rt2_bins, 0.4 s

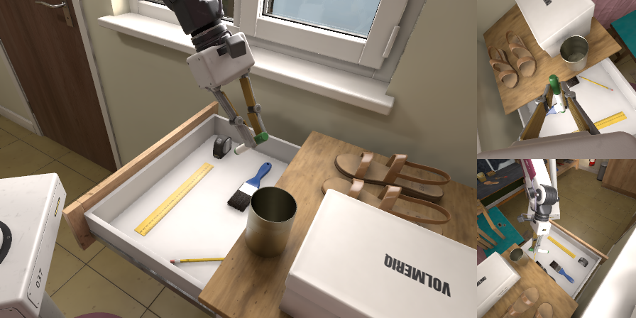R 571 39 297, 39 -36 -85, -86 -46 -20, 19. Camera 398 -390 626, 24 72 -65, 96 -26 7

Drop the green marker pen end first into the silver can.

0 127 89 161 77 120 156 254
